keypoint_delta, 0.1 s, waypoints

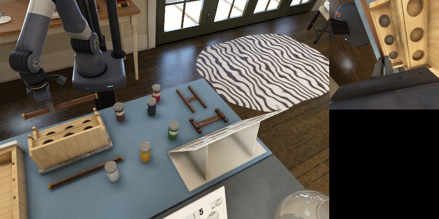R -427 647 553, 1 100 0, 46 0 -89, 7. Base. Camera 820, 4 75 66, 100 -5 0

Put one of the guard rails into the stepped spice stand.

R487568501502500492494500504 B500500500
